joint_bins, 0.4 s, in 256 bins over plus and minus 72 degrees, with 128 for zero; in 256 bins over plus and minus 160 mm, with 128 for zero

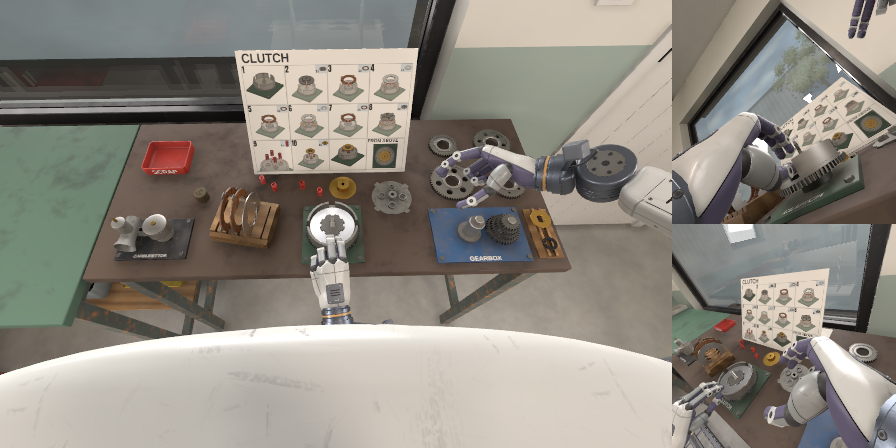R joints 20 75 -44 108 128 -32 -8, 455 -240 201, -19 74 -64, 97 25 0, 65, tips 15 7 125, 24 87 126, 6 87 126, -10 40 66, -21 39 60. L joints -17 -1 -44 79 45 66 -56, 398 -3 64, 93 12 -34, -34 -3 -94, 11, tips 15 -34 124, 24 -60 125, 6 -60 124, -10 -42 59, -22 -40 53. Torso joints 849. Base. Head -1 62. Camera 115 -2 691, 47 -1 -88, -2 -100 0

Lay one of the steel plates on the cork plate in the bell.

128 128 128 128 128 128 128 175 128 128 128 128 128 128 128 128 128 128 128 128 128 128 128 125 129 127 130 126 130 128 34 128 128 128 128 128 128 128 128 129 128 130 131 129 129 131 128 128 128 128 128 128
